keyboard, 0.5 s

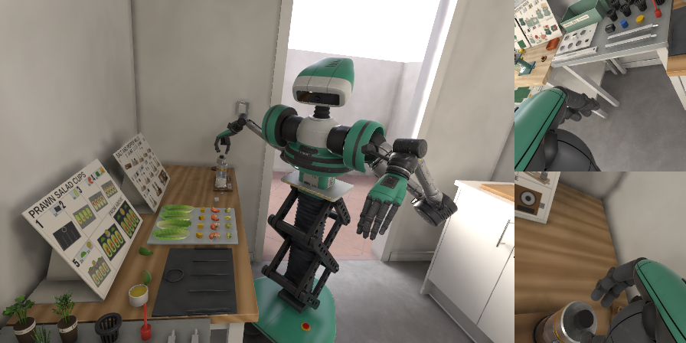R -160 421 1505, -1 100 0, -91 -1 43, 36, tips 15 21 125, 24 72 125, 7 72 126, -10 39 65, -22 39 59. L 331 333 624, 0 100 0, 68 0 73, 96, tips 15 12 123, 21 -106 124, 4 -106 125, -13 -107 122, -28 -104 102. Base. Camera 1397, 3 33 94, 100 -10 0

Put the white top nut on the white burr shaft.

R> z27 thumb 0 -30 0 index -7 30 -1 middle -1 -29 -43
